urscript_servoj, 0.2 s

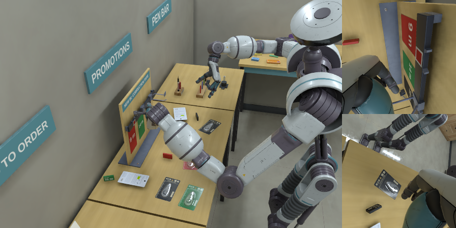R joints 46 72 -35 110 -75 77 50, 584 -368 198, 60 24 -76, -72 59 -37, 75, tips 21 -6 153, 22 124 154, 8 54 93. L joints 46 14 -13 97 56 -86 145, 796 34 250, 46 -89 -4, 1 -3 100, 37, tips 21 -19 153, 21 -98 154, 9 -54 93. Torso joints 545. Base. Camera 247 1332 1183, 26 -79 -56, -96 -29 -4
servoj([0.8089, 1.2633, -0.6063, 1.9244, -1.3175, 1.3385, 0.8657]) # right
rq_move(95) # right
set_thumb([0.021, -0.006, 0.153]) # right
set_index([0.022, 0.124, 0.154]) # right
set_middle([0.008, 0.054, 0.093]) # right
servoj([0.8071, 0.2393, -0.2266, 1.6901, 0.9847, -1.4983, 2.5332]) # left
rq_move(176) # left
set_thumb([0.021, -0.019, 0.153]) # left
set_index([0.021, -0.098, 0.154]) # left
set_middle([0.009, -0.054, 0.093]) # left
set_torso([0.545])
set_base([0.000, 0.000, 0.0000])

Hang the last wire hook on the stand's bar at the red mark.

servoj([0.6611, 1.3578, -0.5008, 1.9232, -1.0349, 1.1133, 0.7803]) # right
rq_move(123) # right
set_thumb([0.021, 0.004, 0.153]) # right
set_index([0.022, 0.115, 0.155]) # right
servoj([0.7591, 0.3046, -0.2058, 1.7946, 1.0073, -1.5450, 2.5166]) # left
rq_move(168) # left
set_thumb([0.021, -0.016, 0.153]) # left
set_index([0.021, -0.100, 0.154]) # left
set_base([0.000, 0.000, 0.0002])
